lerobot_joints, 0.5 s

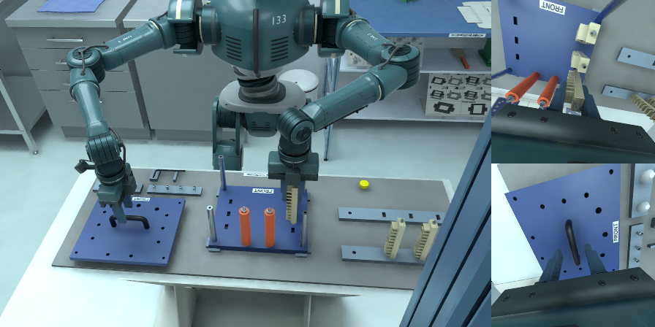R joints 87 46 -98 75 -89 80 -61, 547 -309 97, 0 0 -100, -100 0 0, 42. L joints 97 26 -101 82 -83 83 55, 522 113 157, 0 1 -100, 1 100 1, 26. Torso joints 446. Base. Camera 1233 99 901, -74 -10 -67, -10 99 -4
{"right_j1.pos": 87.5, "right_j2.pos": 45.8, "right_j3.pos": -98.1, "right_j4.pos": 75.4, "right_j5.pos": -89.3, "right_j6.pos": 79.9, "right_j7.pos": -60.5, "right_grip.pos": 38, "left_j1.pos": 96.9, "left_j2.pos": 25.5, "left_j3.pos": -101.4, "left_j4.pos": 82.0, "left_j5.pos": -82.9, "left_j6.pos": 82.8, "left_j7.pos": 55.1, "left_grip.pos": 23, "t1.pos": 445.7, "forward.pos": 0.0, "left.pos": 0.0, "turn_left.pos": 0.0}

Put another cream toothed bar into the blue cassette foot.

{"right_j1.pos": 87.5, "right_j2.pos": 45.9, "right_j3.pos": -98.1, "right_j4.pos": 75.5, "right_j5.pos": -89.3, "right_j6.pos": 79.8, "right_j7.pos": -60.5, "right_grip.pos": 38, "left_j1.pos": 94.7, "left_j2.pos": 25.4, "left_j3.pos": -102.3, "left_j4.pos": 81.9, "left_j5.pos": -84.6, "left_j6.pos": 80.5, "left_j7.pos": 55.2, "left_grip.pos": 0, "t1.pos": 445.8, "forward.pos": -0.1, "left.pos": 0.0, "turn_left.pos": 0.0}
